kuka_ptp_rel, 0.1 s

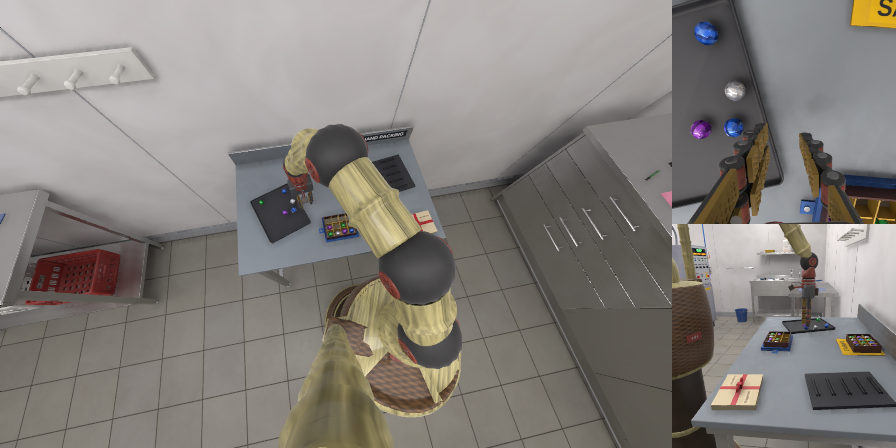R joints -47 36 36 74 0 34 15, 454 457 68, -1 -1 -100, 54 -84 1, 34. Torso joints 414. Base. Camera 33 213 998, 35 8 -93, 24 -97 0

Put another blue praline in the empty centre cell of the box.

PTP_REL {A1 -0.52, A2 3.34, A3 -2.13, A4 -3.96, A5 -0.04, A6 2.70, A7 1.08}
